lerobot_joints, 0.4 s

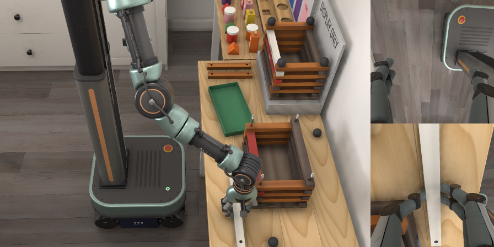R joints 8 34 50 38 -66 156, 382 -547 819, -1 0 -100, -100 -1 1, 18, tips 0 -16 145, 12 18 146, -12 19 146. L joints -41 8 68 13 -27 84, 0 300 677, 0 0 -100, 0 -100 0, 126, tips 0 75 145, 12 -74 147, -12 -74 147. Torso joints 916. Base. Camera 197 -1204 2044, 2 64 -77, 100 -2 1
{"right_j1.pos": 7.9, "right_j2.pos": 34.4, "right_j3.pos": 50.1, "right_j4.pos": 38.0, "right_j5.pos": -65.5, "right_j6.pos": 156.2, "right_grip.pos": 14, "right_thumb_x.pos": 0.0, "right_thumb_y.pos": -16.4, "right_thumb_z.pos": 145.0, "right_index_x.pos": 11.5, "right_index_y.pos": 18.3, "right_index_z.pos": 146.5, "right_middle_x.pos": -11.5, "right_middle_y.pos": 18.5, "right_middle_z.pos": 146.2, "left_j1.pos": -41.0, "left_j2.pos": 7.7, "left_j3.pos": 67.7, "left_j4.pos": 12.7, "left_j5.pos": -27.1, "left_j6.pos": 83.7, "left_grip.pos": 100, "left_thumb_x.pos": 0.0, "left_thumb_y.pos": 75.1, "left_thumb_z.pos": 145.4, "left_index_x.pos": 11.5, "left_index_y.pos": -74.1, "left_index_z.pos": 146.5, "left_middle_x.pos": -11.5, "left_middle_y.pos": -74.1, "left_middle_z.pos": 146.5, "t1.pos": 915.8, "forward.pos": 0.0, "left.pos": 0.0, "turn_left.pos": 0.0}

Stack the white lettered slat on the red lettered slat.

{"right_j1.pos": -0.2, "right_j2.pos": 42.3, "right_j3.pos": 69.4, "right_j4.pos": 44.2, "right_j5.pos": -74.7, "right_j6.pos": 165.0, "right_grip.pos": 2, "right_thumb_x.pos": 0.0, "right_thumb_y.pos": 12.1, "right_thumb_z.pos": 129.7, "right_index_x.pos": 11.5, "right_index_y.pos": -5.1, "right_index_z.pos": 135.9, "right_middle_x.pos": -11.5, "right_middle_y.pos": -4.4, "right_middle_z.pos": 136.6, "left_j1.pos": -41.0, "left_j2.pos": 7.7, "left_j3.pos": 67.7, "left_j4.pos": 12.7, "left_j5.pos": -27.0, "left_j6.pos": 83.7, "left_grip.pos": 100, "left_thumb_x.pos": 0.0, "left_thumb_y.pos": 75.2, "left_thumb_z.pos": 145.4, "left_index_x.pos": 11.5, "left_index_y.pos": -74.1, "left_index_z.pos": 146.5, "left_middle_x.pos": -11.5, "left_middle_y.pos": -74.1, "left_middle_z.pos": 146.5, "t1.pos": 915.8, "forward.pos": -0.1, "left.pos": 0.1, "turn_left.pos": 0.0}
